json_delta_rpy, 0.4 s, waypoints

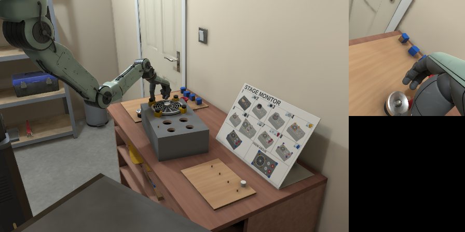R 729 318 76, 0 1 -100, 98 17 1, 64, tips 20 15 149, 31 98 150, 9 98 150, -13 48 80. Base. Camera -69 -1046 747, 49 75 -45, 83 -56 -2

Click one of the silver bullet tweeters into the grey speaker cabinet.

{"arm": {"position": {"x": -0.5, "y": -0.7, "z": -19.3}, "rotation": {"roll": -0.5, "pitch": 0.0, "yaw": 0.0}, "grip": 0.55, "thumb": {"thumb_x": 0.1, "thumb_y": 1.4, "thumb_z": 0.0}, "index": {"index_x": 0.0, "index_y": -0.9, "index_z": 0.0}, "middle": {"middle_x": -0.5, "middle_y": -0.9, "middle_z": 0.0}, "ring": {"ring_x": 0.0, "ring_y": 0.0, "ring_z": 0.1}}}
